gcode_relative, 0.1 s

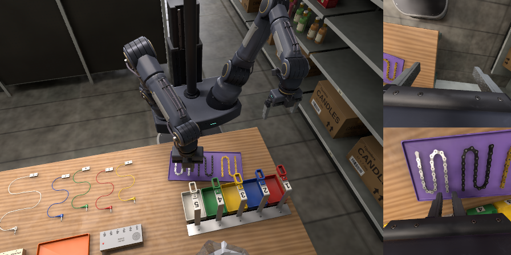R 480 -148 53, 0 0 -100, 29 96 0, 18. L 388 255 154, 0 0 -100, 0 100 0, 110. Camera 980 -253 937, -61 15 -78, 26 97 -2

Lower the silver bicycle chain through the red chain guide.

T1 G91 G1 X0.1 Y-0.4 Z-5.5
T2 G91 G1 X0.1 Y-0.4 Z0.3
